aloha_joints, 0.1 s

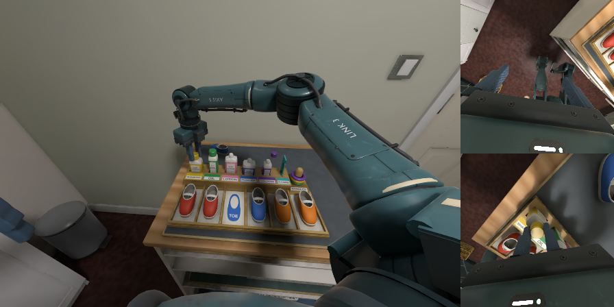R joints 105 17 -111 64 -70 81 12, 579 -114 125, 3 1 -100, 51 -86 1, 26. L joints 119 62 -88 123 117 -105 66, 328 237 253, 0 0 -100, 0 -100 0, 110. Torso joints 329. Base. Camera 107 -37 463, 73 -35 -58, -43 -90 0
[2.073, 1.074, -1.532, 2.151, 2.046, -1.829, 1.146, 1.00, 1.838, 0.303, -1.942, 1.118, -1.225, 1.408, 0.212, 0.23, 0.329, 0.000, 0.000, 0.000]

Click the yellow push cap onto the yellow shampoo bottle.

[2.070, 1.069, -1.534, 2.143, 2.044, -1.830, 1.142, 1.00, 1.807, 0.303, -1.954, 1.123, -1.239, 1.379, 0.215, 0.00, 0.328, 0.000, 0.000, 0.000]
